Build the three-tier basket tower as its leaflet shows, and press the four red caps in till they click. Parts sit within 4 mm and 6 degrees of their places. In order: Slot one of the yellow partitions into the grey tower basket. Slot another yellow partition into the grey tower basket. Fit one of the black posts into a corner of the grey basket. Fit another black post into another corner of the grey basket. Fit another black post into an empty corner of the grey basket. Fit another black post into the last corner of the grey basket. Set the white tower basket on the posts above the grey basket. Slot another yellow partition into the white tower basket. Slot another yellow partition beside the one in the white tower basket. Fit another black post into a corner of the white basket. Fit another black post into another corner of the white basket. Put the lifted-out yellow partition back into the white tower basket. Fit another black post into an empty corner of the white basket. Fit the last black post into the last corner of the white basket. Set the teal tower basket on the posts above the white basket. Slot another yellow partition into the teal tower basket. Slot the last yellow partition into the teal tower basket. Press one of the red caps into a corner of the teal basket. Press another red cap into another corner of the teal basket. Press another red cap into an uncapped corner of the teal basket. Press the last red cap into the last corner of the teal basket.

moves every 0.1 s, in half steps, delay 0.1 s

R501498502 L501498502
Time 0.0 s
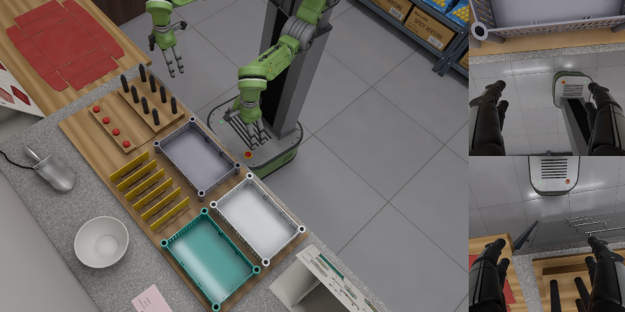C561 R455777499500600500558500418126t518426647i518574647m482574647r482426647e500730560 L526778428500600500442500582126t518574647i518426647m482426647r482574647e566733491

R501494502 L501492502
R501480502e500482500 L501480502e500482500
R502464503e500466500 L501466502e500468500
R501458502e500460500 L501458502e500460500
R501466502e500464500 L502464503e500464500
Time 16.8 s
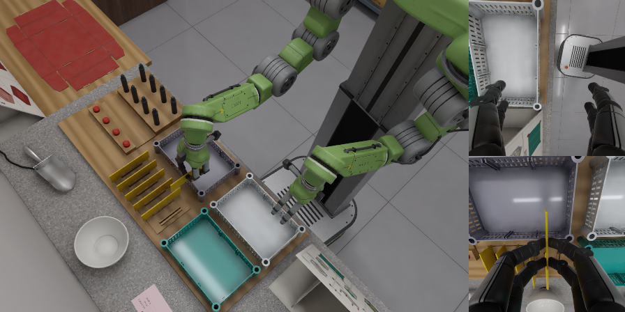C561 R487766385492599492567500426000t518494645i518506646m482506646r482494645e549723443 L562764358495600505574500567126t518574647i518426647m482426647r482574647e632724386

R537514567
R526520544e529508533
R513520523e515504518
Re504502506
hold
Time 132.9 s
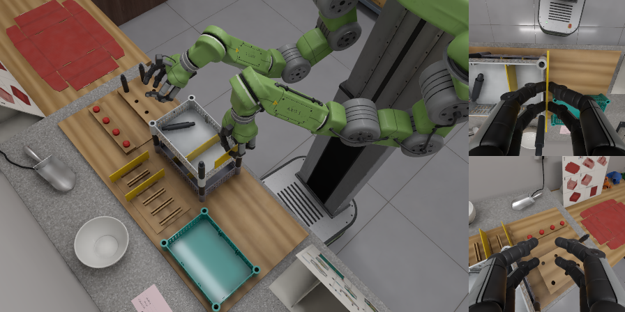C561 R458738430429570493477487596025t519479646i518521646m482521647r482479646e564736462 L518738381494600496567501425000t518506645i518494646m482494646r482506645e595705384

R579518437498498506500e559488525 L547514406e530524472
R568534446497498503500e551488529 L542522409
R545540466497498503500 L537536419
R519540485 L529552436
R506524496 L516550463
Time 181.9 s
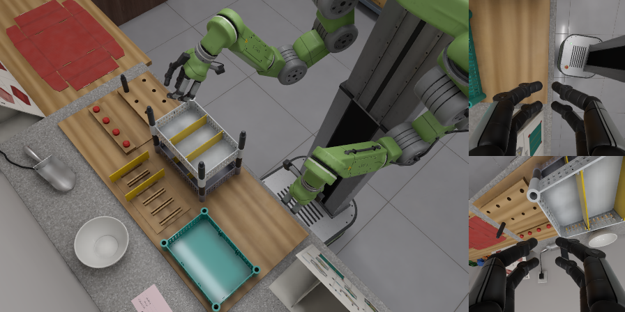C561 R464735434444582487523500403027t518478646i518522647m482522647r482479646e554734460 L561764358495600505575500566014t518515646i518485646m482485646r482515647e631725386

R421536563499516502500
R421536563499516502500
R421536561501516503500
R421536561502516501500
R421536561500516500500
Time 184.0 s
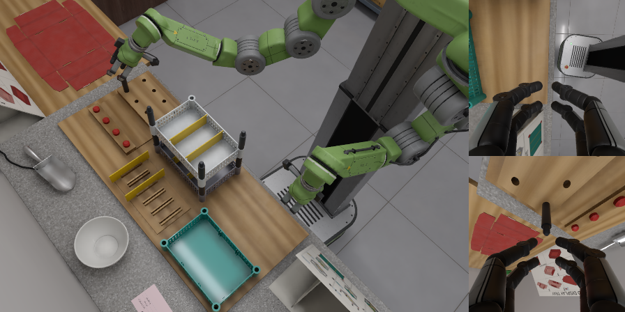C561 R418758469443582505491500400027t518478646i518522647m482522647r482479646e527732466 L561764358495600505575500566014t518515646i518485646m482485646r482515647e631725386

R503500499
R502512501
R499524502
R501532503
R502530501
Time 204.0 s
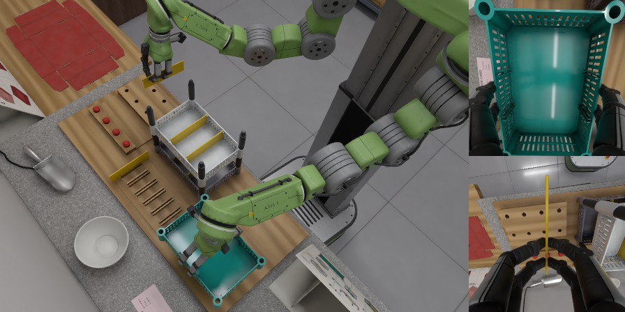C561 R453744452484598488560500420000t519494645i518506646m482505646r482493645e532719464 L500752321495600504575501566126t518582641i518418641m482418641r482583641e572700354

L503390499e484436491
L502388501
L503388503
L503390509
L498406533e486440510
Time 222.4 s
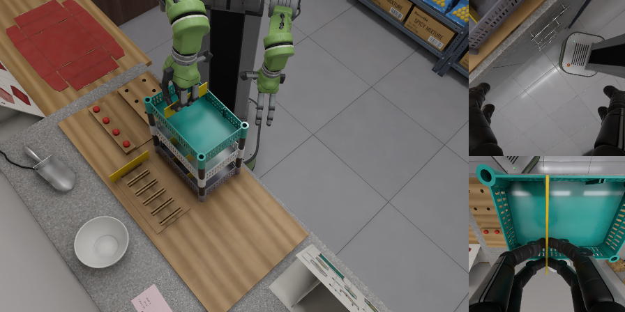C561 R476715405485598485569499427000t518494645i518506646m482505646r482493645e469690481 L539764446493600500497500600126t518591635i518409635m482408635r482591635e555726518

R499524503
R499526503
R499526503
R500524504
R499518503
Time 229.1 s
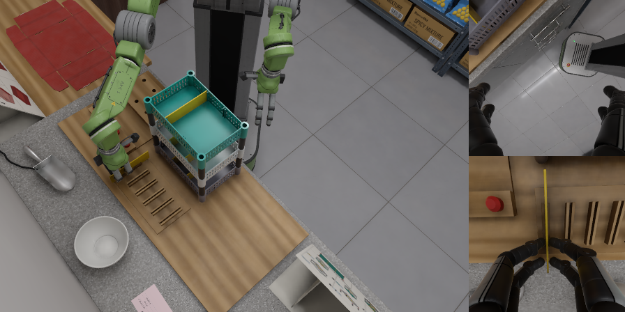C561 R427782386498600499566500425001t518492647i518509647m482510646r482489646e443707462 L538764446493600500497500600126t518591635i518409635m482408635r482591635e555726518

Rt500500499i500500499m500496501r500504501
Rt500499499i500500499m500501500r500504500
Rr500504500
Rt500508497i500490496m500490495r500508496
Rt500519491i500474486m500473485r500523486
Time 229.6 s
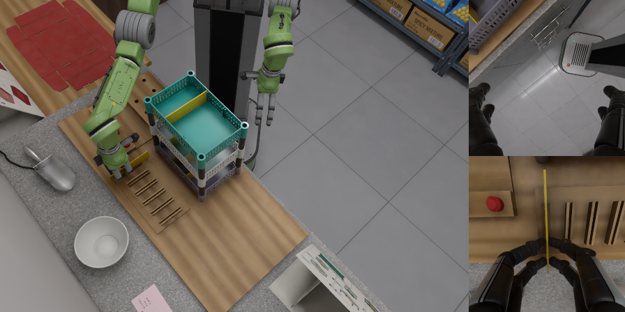C561 R427782386498600499566500425000t518494646i518508646m482509646r482494646e443707462 L538764446493600500497500600126t518591635i518409635m482408635r482591635e555726518

Rt500528483i500461473m500461473r500536473
R502494504t500529481i500460470m500459470r500538471
R502470504m500460471r500537472
R502442504
R499414503
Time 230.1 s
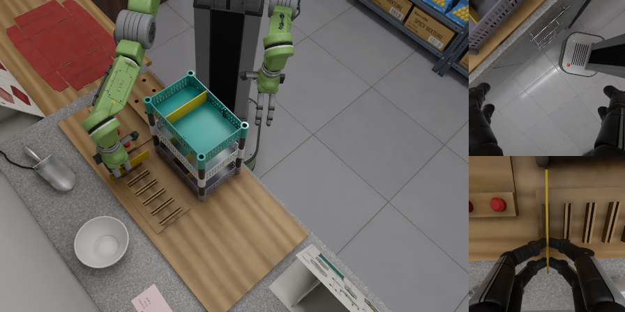C561 R427776386498600499566500425000t518495646i518507646m482507646r482495645e443707463 L538764446493600500497500600126t518591635i518409635m482408635r482591635e555726519

R500398504
R501388502
R501386502
R499386503
R499386503
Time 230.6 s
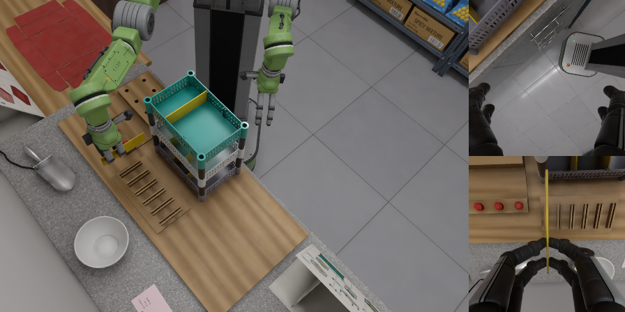C561 R427747386498600498566500425000t518495645i518507646m482507646r482495645e443697463 L538764446493600500497500600126t518591635i518409635m482408635r482591635e555726518

R501386502
R502386504
R502384504
R506386504
R531400506
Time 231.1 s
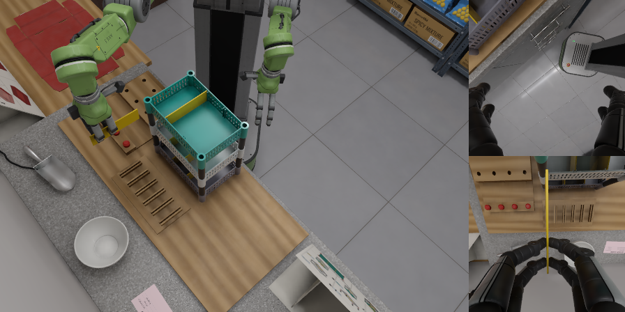C561 R428717386498600498566500425000t518495645i518507646m482507645r482495645e443676460 L538764446493600500497500600126t518591635i518409635m482408635r482591635e555726519

R562422507
R589454508500500500500
R604484508
R612502509
R612504509
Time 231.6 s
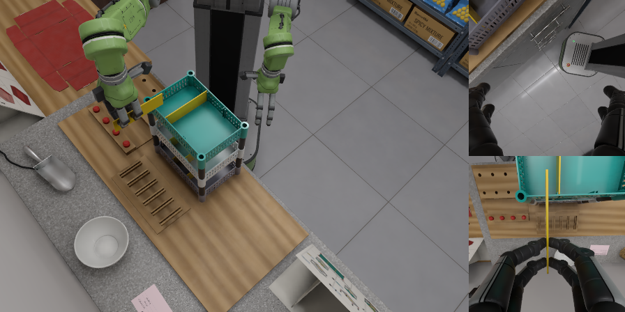C561 R454706388498600498566500425000t518495645i518507646m482507645r482495645e455670462 L539764446493600500497500600126t518591635i518409635m482408635r482591635e555726518

R612504509
R609504508
R605506510
R596508510
R573514507e536508497
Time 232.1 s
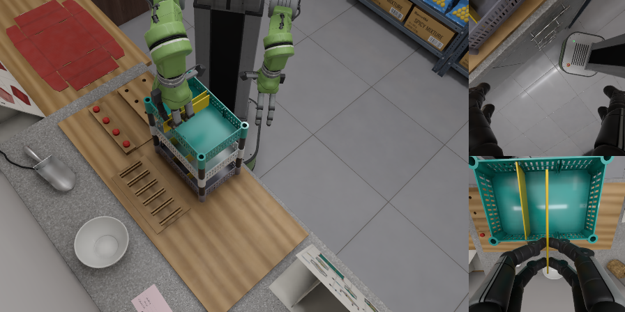C561 R481708389498600499566500425000t518495645i518507646m482507645r482495645e470673462 L539764446493600500497500600126t518591635i518409635m482408635r482591635e555726518

R544520506
R518514505
R502504504
hold
hold
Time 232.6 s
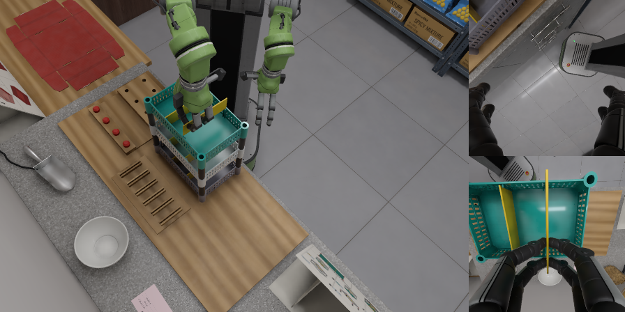C561 R487711390498600499566500425000t518495645i518507646m482507645r482495645e473675462 L538764446493600500497500600126t518591635i518409635m482408635r482591635e555726518

Ri500460470m500461472r500536473
hold
R497498503
hold
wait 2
R498498505498498496500
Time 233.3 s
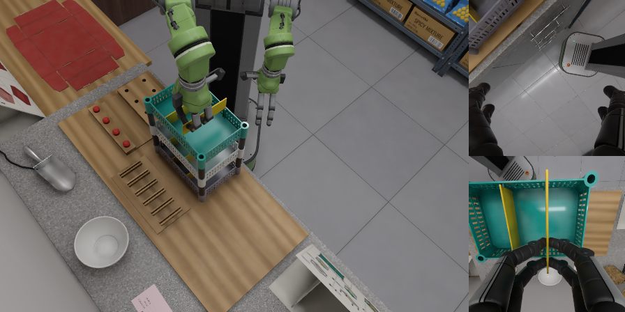C561 R487711390498600499566500425000t518495645i518507646m482507645r482494645e472675462 L539764446493600500497500600126t518591635i518409635m482408635r482591635e555726519

R497500508498496495500
hold
hold
R499500503
R499502503
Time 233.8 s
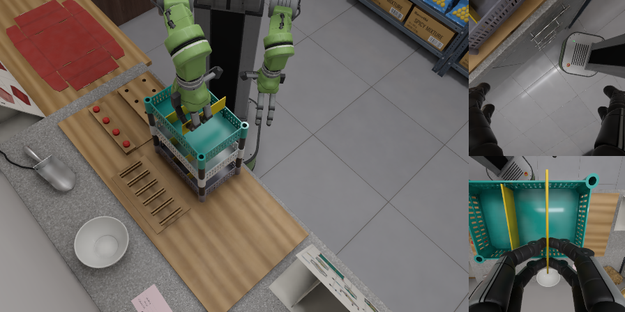C561 R486712390501600498568498426000t518495645i518507646m482507645r482494645e472676463 L539764446493600500497500600126t518591635i518409635m482408635r482591635e555726519

R499504503
R499506503
R499508503
R500508504e498500501
hold
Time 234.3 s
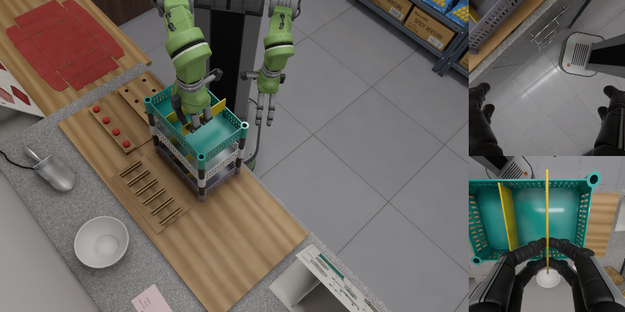C561 R486714390501600498568498426000t518495645i518507646m482507646r482495645e472677463 L539764446493600500497500600126t518591635i518409635m482408635r482591635e555726519

hold
R497500503
hold
Rt500528480i500460469r500536474
hold
R500504504
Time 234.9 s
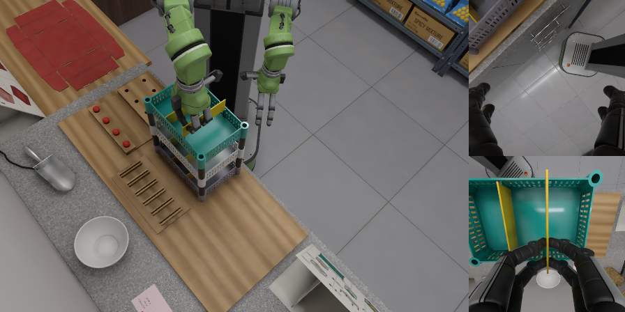C561 R486714390501600498568498426000t519495645i518507646m482507646r482495645e471677463 L539764446493600500497500600126t518591635i518409635m482408635r482591635e555726519

R500512504
R499520503
R499524503
R497526503
R498524505
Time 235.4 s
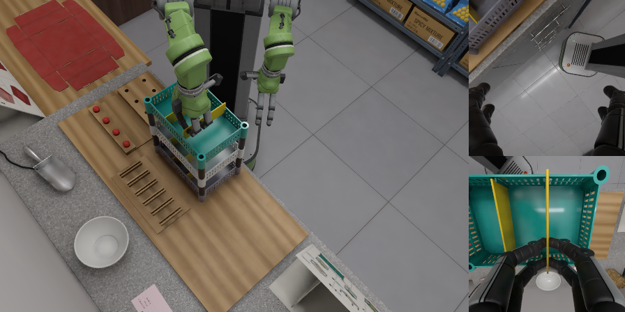C561 R486719390501600498568498426000t519495645i518507646m482507646r482495645e471682463 L539764446493600500497500600126t518591635i518409635m482408635r482591635e555726519

R500520504
R499518503
R499510503
hold
hold
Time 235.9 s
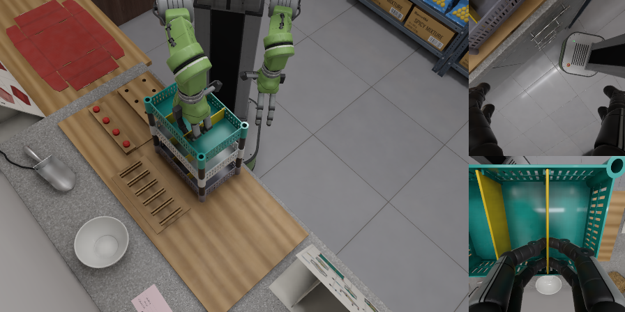C561 R486724390501600498568498426000t519495645i518507646m482507646r482495645e471685464 L539764446493600500497500600126t518591635i518409635m482408635r482591635e555726519

R499496503t500522487i500467479m500469481r500528483 L499498503
Rt500508496i500488494m500489495r500511495
R497496503t500499500i500500501m500501500r500499500
Rt500499500i500501500 L499498503
Rt500499500i500501500m500501500r500499500
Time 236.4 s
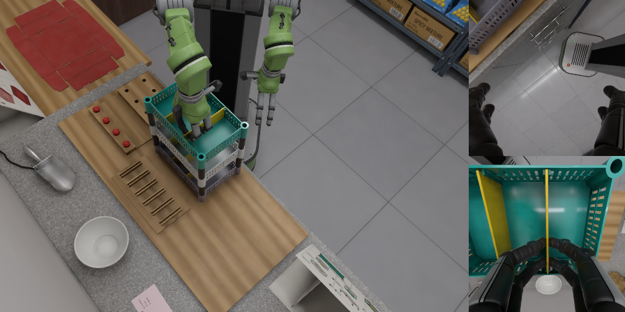C561 R486723390501600498568498426001t519493646i518510647m482509646r482492646e471685464 L539764446493600500497500600126t518591635i518409635m482408635r482591635e555726519

Rt500499499i500502499m500501499r500499499
Rt500495500i500505500m500505500r500495500
Rt500493500i500506500m500506500r500493500
Ri500504501r500495501
R499500503i500501500m500502500
Rt500499501r500499501
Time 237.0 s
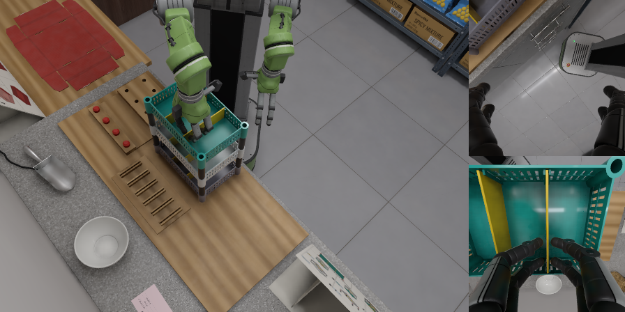C561 R486723390501600498568498426014t519485646i518515647m482515646r482486646e471685463 L539764446493600500497500600126t518591635i518409635m482408635r482591635e555726519

hold
R500498504
hold
R500486504t500494500i500506500m500506500r500494500 L499500503
R499460503500498500500t500490500i500510500m500510500r500490500
R488434508495494502500
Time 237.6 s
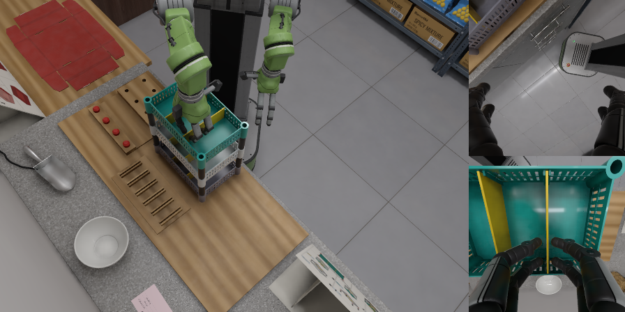C561 R486720390501600498568498427023t519480647i518519646m482519646r482481647e471682463 L539764446493600500497500600126t518591635i518409635m482408635r482591635e555726519

R470418516490488507500t500496500
R444432527487486510500
R417466535485484511500
R402498540486486508500
R395512540490488507500
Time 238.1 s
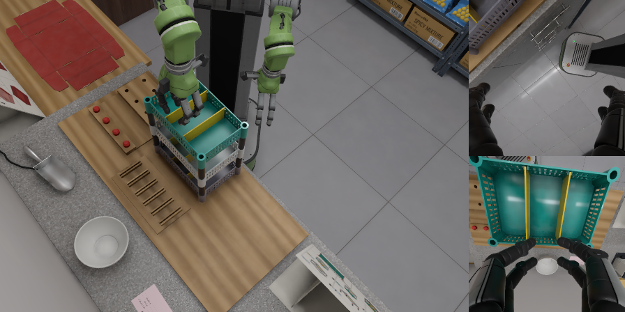C561 R470707396495599484577494436033t519476647i518525647m482525646r482475647e465681474 L539764446493600500497500600126t518591635i518409635m482408635r482591635e555726519

R395522540491488509500
R399526539491486509500
R403532539489486509500
R407540537489486509500e467572543
R415556536488486512500
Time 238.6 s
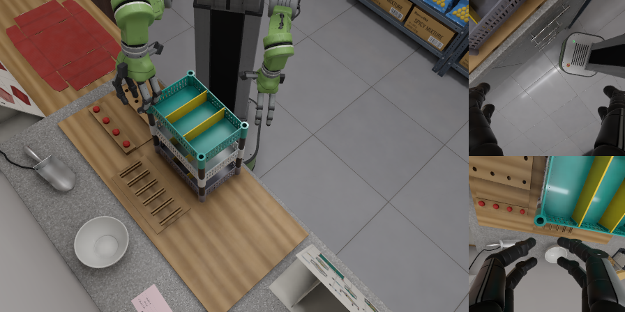C561 R445714405491596474584493447033t519476647i518525647m482525646r482475647e454696488 L538764446493600500497500600126t518591635i518409635m482408635r482591635e555726518

R424572532488486512500
R440584527487486510500
R456598520487486510500
R473604514487486510500
R489606509486486508500
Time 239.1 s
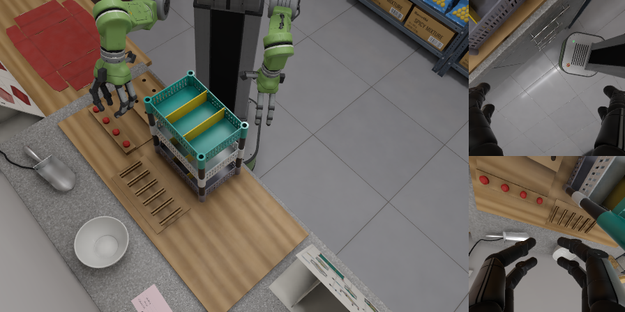C561 R428739411487590459592496461033t519476647i518525647m482525646r482475647e451720502 L538764446493600500497500600126t518591635i518409635m482408635r482591635e555727518

R496606506488488508500
R500608504488488508500
R502606504488488508500
R502604504488488508500
R502588504488490508500
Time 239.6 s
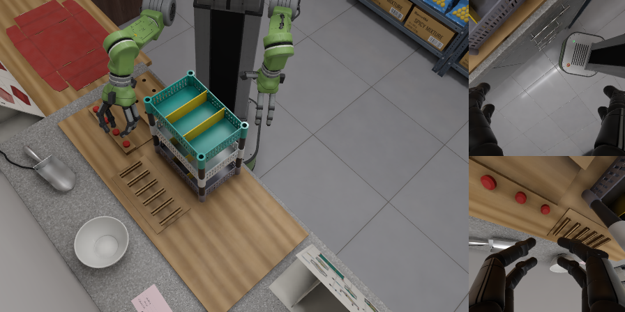C561 R427768411486585448596499472033t519476647i518525647m482525646r482475647e453736516 L538764446493600500497500600126t518591635i518409635m482408635r482591635e555727518

R500566504491494504500
R501538502495496502500
R501516502
hold
hold
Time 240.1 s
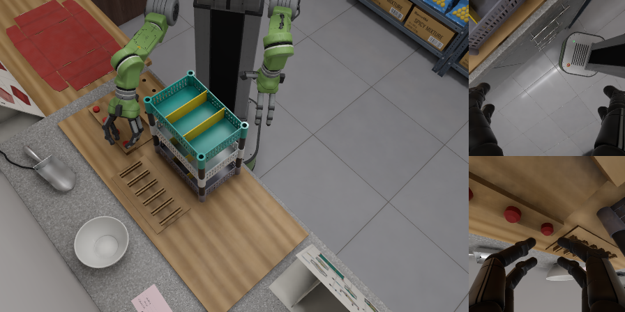C561 R427778411486582444597500476033t519476647i518525647m482525646r482475647e454739520 L538764446493600500497500600126t518591635i518409635m482408635r482591635e555727518

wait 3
R502498499
hold
R501498502
hold
hold
R501510502
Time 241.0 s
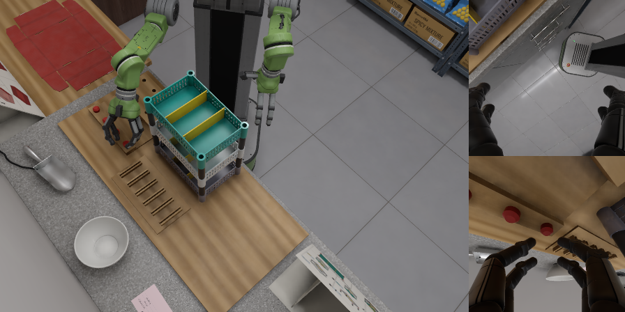C561 R427777411486582444597500476033t519476647i518525647m482525646r482475647e454739520 L538764446493600500497500600126t518591635i518409635m482408635r482591635e555727518

R500524500
R500528500 L501500502
R501522502
R502514504
hold
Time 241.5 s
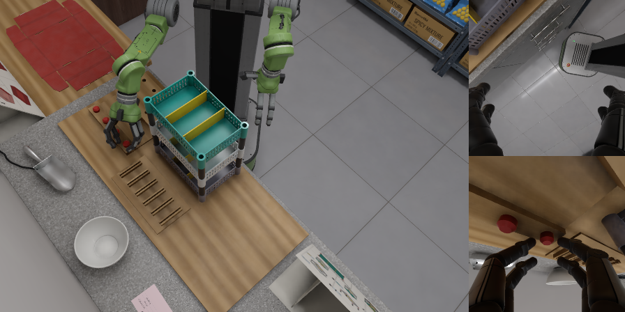C561 R427783411486582444597500476033t518476647i518525646m482525646r482475647e454741521 L538764446493600500497500600126t518591635i518409635m482408635r482591635e555727518

hold
R501504502
Rt500503500i500498501m500498501r500504500
Rt500505500i500496501m500496501r500506500
Rt500506500i500495500m500495500
Rt500506500i500495500m500494500r500506500
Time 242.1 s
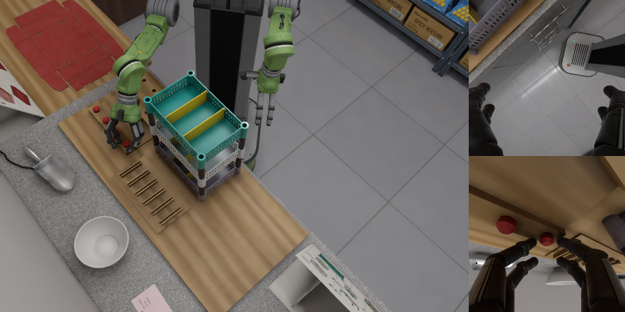C561 R428783411486582444597500476028t518479647i518523647m482523647r482479647e454741520 L538764446493600500497500600126t518591635i518409635m482408635r482591635e555727518

Rt500505500i500494500m500494500r500506500
Rt500503500m500495500r500506500
Rt500500499i500494500m500494500r500506500
Ri500494500m500494500r500506500
Ri500499500m500494500r500506500
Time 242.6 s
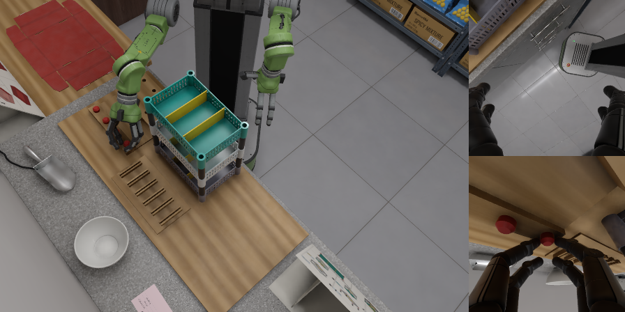C561 R428783411486582444597500476021t518482646i518519647m482513647r482488647e454741520 L538764446493600500497500600126t518591635i518409635m482408635r482591635e555727518

Ri500499499m500494499r500506499
Rt500499500m500494499r500506499
Rm500494500
Rt500504499i500492498m500494497r500507497
Rt500517493i500475490m500478487r500522487
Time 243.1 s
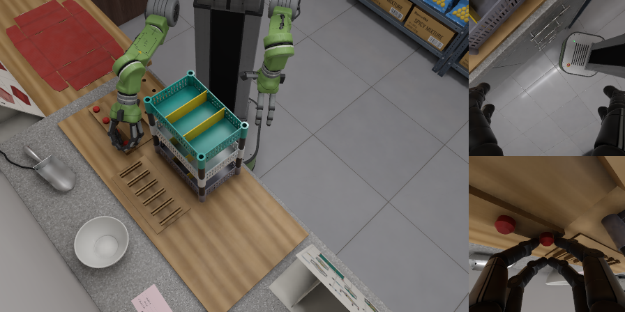C561 R428783411486582444597500476021t518482646i518519646m482507647r482494647e454741520 L538764446493600500497500600126t518591635i518409635m482408635r482591635e555727518

Rt500527486i500462478m500465474r500536474
Rt500530484i500460475m500462471r500539470
R502498504
R502476504i500461476m500463472
R501446502500498500500t500526486i500464479m500466475r500535474
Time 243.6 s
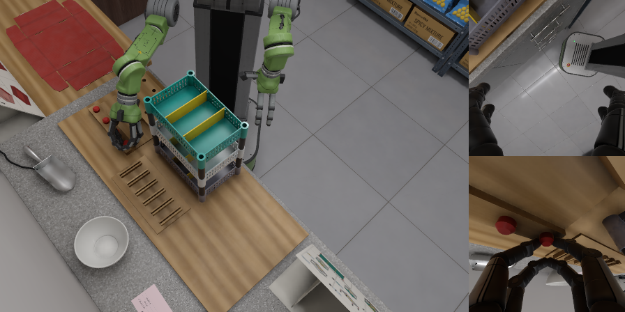C561 R427783411486582445597500476015t518484645i518516645m482505645r482496645e454740520 L538764446493600500497500600126t518591635i518409635m482408635r482591635e555727518

R499418503t501523488i500467482m500469479r500532478
R499400503500496500500t501518492i500473488m500475485r500526484
R501392502500496500500t500521490i500470485m500471482r500530481
R501390502500496500500t500524488i500466481m500467478r500533477e492462473
R500390500500496500500t500527486i500462477m500464474r500536473
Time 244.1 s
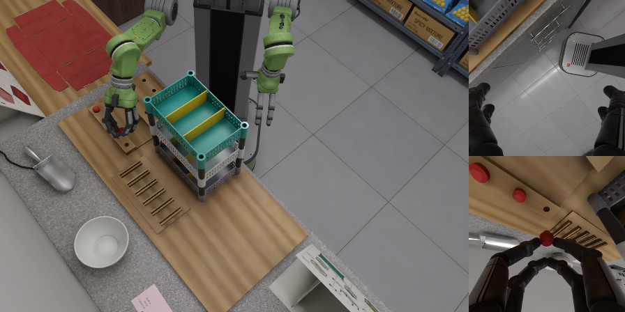C561 R427758411488582443598500479016t518484645i518516645m482505645r482496645e453734516 L538764446493600500497500600126t518591635i518409635m482408635r482591635e555726518

R500392500500496500500t500528485i500460476m500463472r500538471
R505392498502496499500
R512392492502496499500
R526396484500496500500
R541404475500494500500t500526487i500464479m500466476r500535475
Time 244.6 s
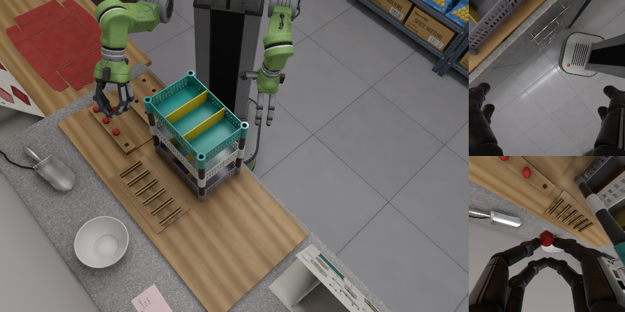C561 R430727409490582443598500483015t518485645i518516645m482505645r482496645e451722505 L538764446493600500497500600126t518591635i518409635m482408635r482591635e555726518

R558420463500494500500t500520491i500471486m500473483r500528482
R569436454500496500500t500513495i500480492m500481490r500519489
R577456448500496500500t500512495i500482493m500482491r500518490
R584470443500494500500
R588484443t500515494i500479491m500480489r500521488
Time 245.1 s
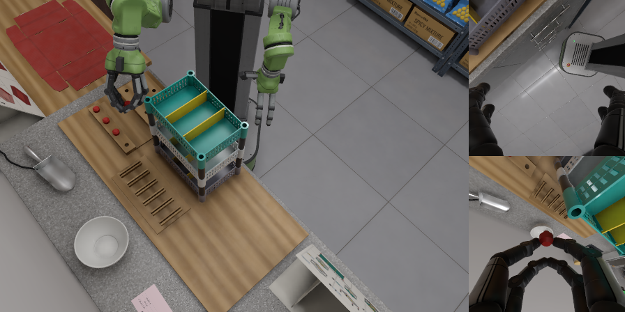C561 R449712396493582444599500487016t518484646i518516646m482506646r482496646e456710490 L538764446493600500497500600126t518591635i518409635m482408635r482591635e555726518

R588490443497496499500t500518492i500475488m500476486r500525485
R588494443497496499500t500521490i500471485m500472482r500528482
R588496441497496499500t500524488i500467482m500469479r500532478
R588496441497494499500t501526486i500464479m500465475r500535474
R588494441t501529484i500461476m500463472r500538471
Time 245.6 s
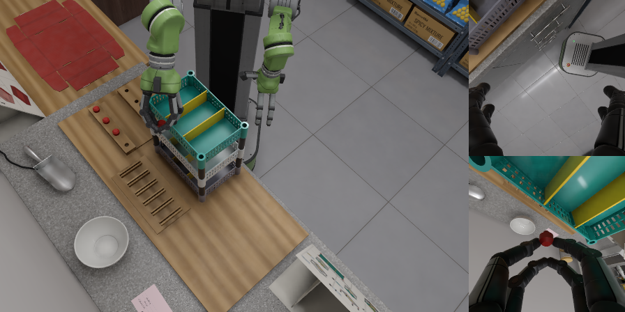C561 R471710381494582443600500490015t518484646i518516645m482506645r482496645e467703477 L538764446493600500497500600126t518591635i518409635m482408635r482591635e555726518

R585496445497496499500
R578500450497496499500t500528484
R558508463497496499500
R534516478497496499500
R514514492
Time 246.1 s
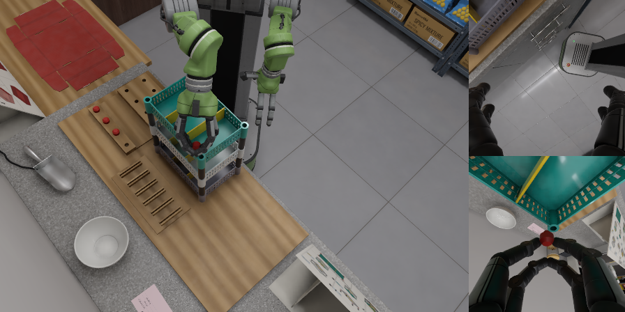C561 R492711367496582443600500494015t519485645i518516645m482506645r482496645e476696468 L539764446493600500497500600126t518591635i518409635m482408635r482591635e555726519

Rt500525487i500463479m500465476r500535475
Rt500519491i500471485m500473483r500527482
Rt500513495i500480492m500481490r500519489
Rt500512496i500481493m500482491r500518491
Rt500512495r500518490
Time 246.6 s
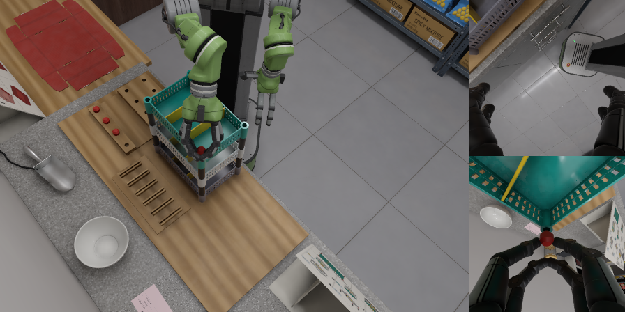C561 R492712366497582442600500494016t519484646i518516646m482506645r482496645e476697468 L538764446493600500497500600126t518591635i518409635m482408635r482591635e555726518

Rt500513494
R496498502
hold
R497498503
hold
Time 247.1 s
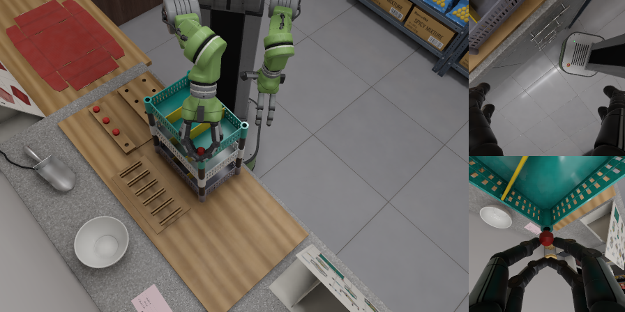C561 R492712366497582442600500494016t519484646i518516646m482506646r482496646e476697468 L539764446493600500497500600126t518591635i518409635m482408635r482591635e555726518

hold
R500500500
R501502497
R499504498502500499500
R498506501
R497508503
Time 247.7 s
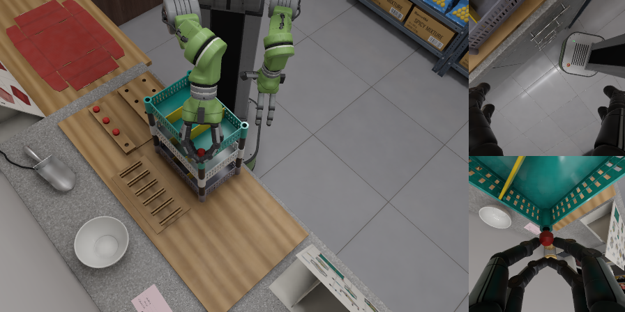C561 R492713365497582443600499494016t519484646i518516646m482506646r482496646e476696468 L539764446493600500497500600126t518591635i518409635m482408635r482591635e555726518

R497508503
R499508503
R500510504
R500512504
R499512503
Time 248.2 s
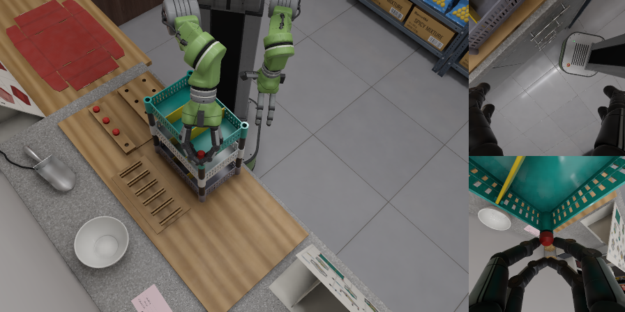C561 R492716365497582443600499494016t519484646i518516646m482506646r482496646e475698468 L539764446493600500497500600126t518591635i518409635m482408635r482591635e555726518

R499514503t500515494i501479491m500480489r500521488
R499518503500500500500t500518492i501475488m500476486r500525485
R499522503t500520490i501471485m500472482r500528481
R499524503t500523488i501467482m500469479r500532478
Rt500526486i501464479m500465475r500535474
